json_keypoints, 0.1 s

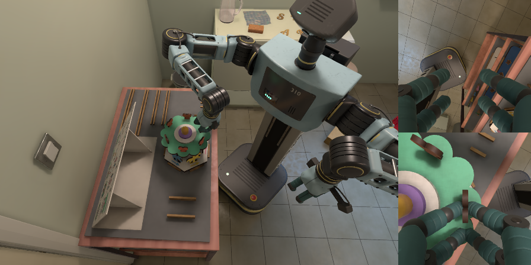R 348 -165 186, -5 -24 -97, -95 30 -2, 0, tips 19 -7 130, 19 8 130, -19 5 130, -19 -4 131. L 359 250 307, 0 0 -100, 91 -41 0, 33, tips 19 25 131, 19 -25 131, -19 -25 131, -19 25 131. Base. Camera 717 186 936, -37 -39 -84, -72 69 0
{"right": {"points": [354.8, -136.6, 302.5, 357.9, -168.1, 186.3, 338.8, -162.1, 185.9], "thumb": [18.9, -6.9, 129.6], "index": [18.6, 8.5, 130.3], "middle": [-18.6, 5.5, 130.5], "ring": [-18.6, -3.9, 130.7]}, "left": {"points": [359.2, 250.0, 426.8, 383.4, 239.3, 306.8, 335.1, 261.0, 306.8], "thumb": [18.6, 24.7, 131.0], "index": [18.6, -24.5, 131.3], "middle": [-18.6, -25.2, 131.1], "ring": [-18.6, 24.7, 130.8]}, "base": [0.0, 0.0, 0.000]}

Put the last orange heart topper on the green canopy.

{"right": {"points": [356.2, -132.9, 298.1, 359.8, -165.5, 182.2, 340.6, -159.6, 181.7], "thumb": [18.9, 15.1, 117.6], "index": [18.6, -25.8, 105.9], "middle": [-18.6, -27.3, 105.3], "ring": [-18.6, 30.2, 103.5]}, "left": {"points": [359.1, 250.1, 426.7, 383.4, 239.4, 306.7, 334.9, 261.2, 306.7], "thumb": [18.6, 24.4, 131.1], "index": [18.6, -24.8, 131.3], "middle": [-18.6, -25.4, 131.1], "ring": [-18.6, 24.0, 130.4]}, "base": [0.0, -0.1, 0.000]}
